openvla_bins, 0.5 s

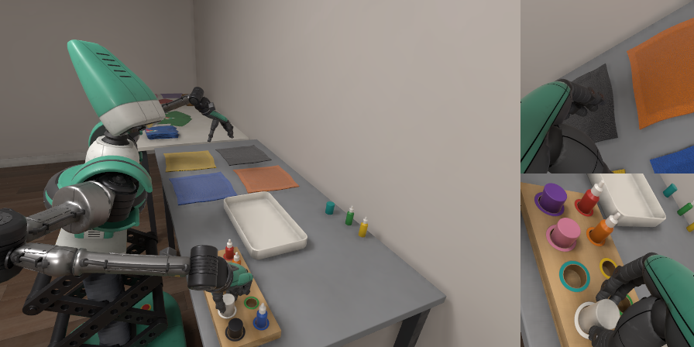R -78 302 686, -4 91 42, 42 -37 83, 25, tips 15 26 124, 23 65 125, 7 66 126, -10 43 56, -22 42 51. L -184 -168 1350, -4 91 42, -80 22 -55, 96, tips 15 12 123, 21 -106 124, 4 -106 125, -13 -107 122, -28 -104 102. Base. Camera 1446, 5 -90 -43

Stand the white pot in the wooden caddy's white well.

127 136 131 128 128 128 27 128 128 128 128 128 128 128 128 128 128 128 128 128 128 128 128 128 128 128 128 128 255 128 128 128 128 128 128 128 128 128 128 128 128 128 128 128 128 128 128
